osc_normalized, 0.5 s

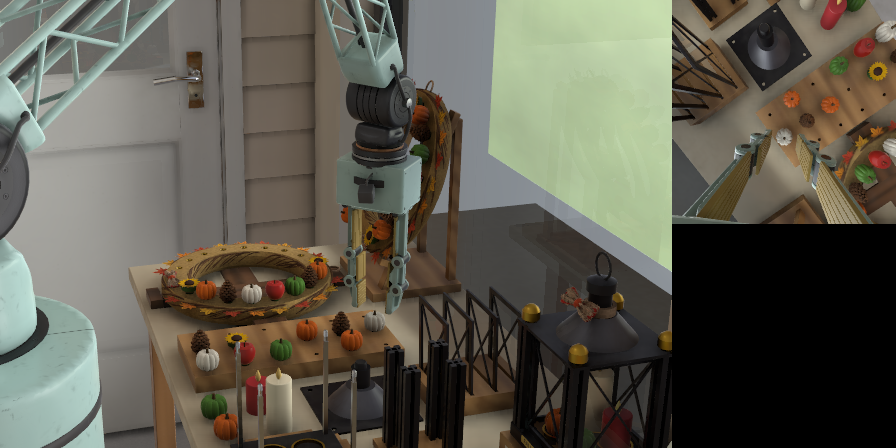R 502 -652 96, 0 1 -100, 69 73 1, 49. Base. Camera -1123 -53 858, 89 -29 -35, -31 -95 1

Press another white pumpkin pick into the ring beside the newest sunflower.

[0.007, 0.000, -0.087, 0.000, 0.000, 0.000, 0.45, 0.000, 0.000, 0.000]
